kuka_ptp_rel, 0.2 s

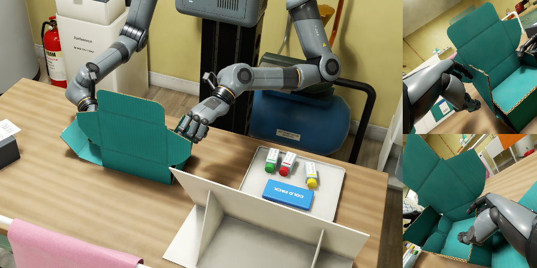R joints 8 13 -1 95 75 -55 22, 591 -103 66, -2 97 -26, 100 0 -10, 34, tips 21 11 123, 26 79 125, 6 43 73, -13 40 65. L joints 10 37 -35 118 0 -48 46, 585 107 118, 41 -19 -89, -87 20 -44, 38, tips 17 -9 123, 27 -83 125, 6 -43 75, -13 -40 67. Torso joints 652. Base. Camera 1552 479 1001, -73 -26 -64, -36 93 3

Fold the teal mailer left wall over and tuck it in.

R: GRIP(35.4)
L: PTP_REL {A1 3.28, A2 2.81, A3 -3.00, A4 -0.79, A5 4.79, A6 2.89, A7 -5.06}
L: GRIP(37.4)
